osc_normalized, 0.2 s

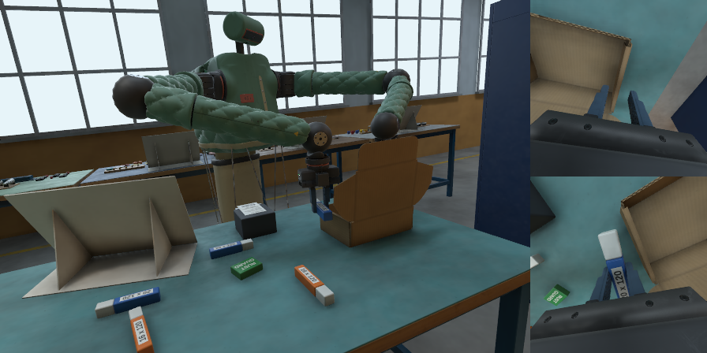R 754 -169 912, 0 0 -100, 43 90 0, 25. L 802 107 916, 14 -3 -99, 21 98 0, 36. Base. Camera 1352 -713 1203, -83 51 -22, 54 84 -10

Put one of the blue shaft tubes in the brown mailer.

[0.065, 0.279, 0.001, -0.004, 0.005, 0.171, 1.00, 0.002, 0.003, -0.002, 0.000, 0.000, 0.000, 0.35, 0.000, 0.000, 0.000]
